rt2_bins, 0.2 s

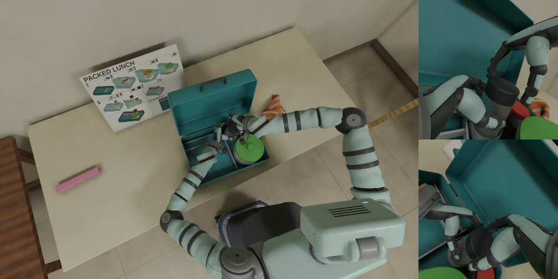R 589 18 894, 0 0 -100, 96 27 0, 69, tips 13 -2 104, 17 80 106, 4 80 106. L 593 26 846, 7 -92 -38, -99 -3 -10, 53, tips 13 -4 105, 18 -70 105, 4 -68 105. Base. Camera 286 297 1823, 29 -15 -95, -33 -94 5

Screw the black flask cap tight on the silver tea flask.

0 128 128 128 128 128 128 53 128 132 128 128 125 128 128 125 128 128 128 128 128 128 128 134 128 128 128 128 128 128 128 128 128 128 128 128
